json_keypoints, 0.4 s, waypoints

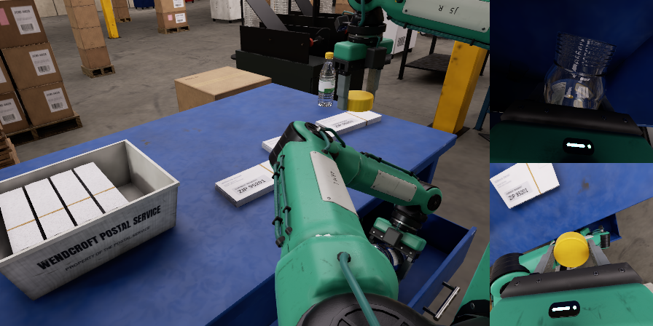R 638 145 1144, -1 1 -100, 51 -86 -1, 65. L 522 67 747, -42 43 -80, -71 -70 0, 77. Camera -37 312 1392, 85 10 -51, 9 -99 -5
{"right": {"points": [638.5, 144.7, 1264.1, 616.2, 181.7, 1144.4, 659.5, 109.1, 1143.8]}, "left": {"points": [572.4, 15.2, 843.4, 487.5, 32.4, 747.2, 556.6, 100.8, 747.5]}}

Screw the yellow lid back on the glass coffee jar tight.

{"right": {"points": [637.4, 146.0, 1264.0, 617.6, 178.7, 1144.3, 655.9, 114.5, 1143.8]}, "left": {"points": [551.0, 37.1, 872.4, 485.4, 41.4, 763.0, 547.5, 102.8, 763.0]}}
